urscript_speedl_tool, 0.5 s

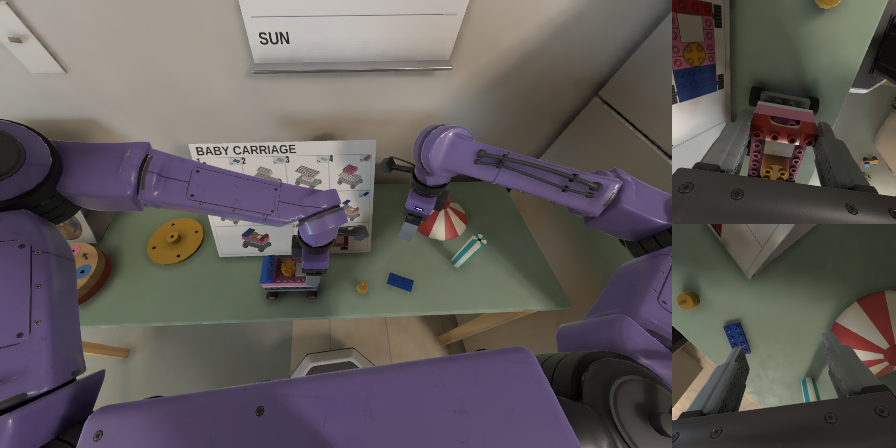R 176 474 324, 0 100 1, 39 -1 92, 76. L -53 522 229, -13 99 0, 2 0 -100, 63. Base. Camera 617, 0 83 55, 100 0 0

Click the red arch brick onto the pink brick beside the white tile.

speedl(in_tool([0.000, 0.000, 0.000, 0.00, 0.00, 0.00]), a=5) # right
rq_move(49) # right
speedl(in_tool([0.001, 0.000, -0.002, 0.00, 0.00, 0.00]), a=5) # left
rq_move(50) # left
set_base([0.000, 0.000, 0.000])
